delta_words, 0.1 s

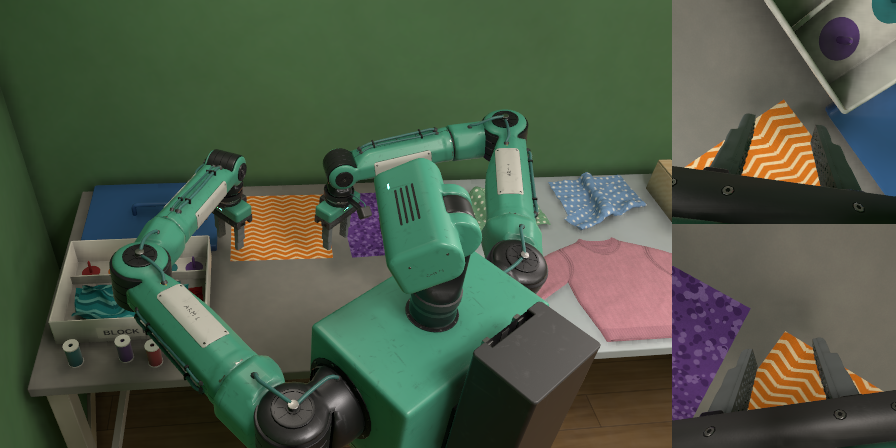R 52 1068 1178, -1 100 0, -65 0 -76, 52. L -200 1063 1158, -1 100 1, -76 -1 65, 52. Base. Camera 1136, 3 66 75, 100 -5 0

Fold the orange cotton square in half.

R left 1 down 7 L down 8 near 1 B500500500
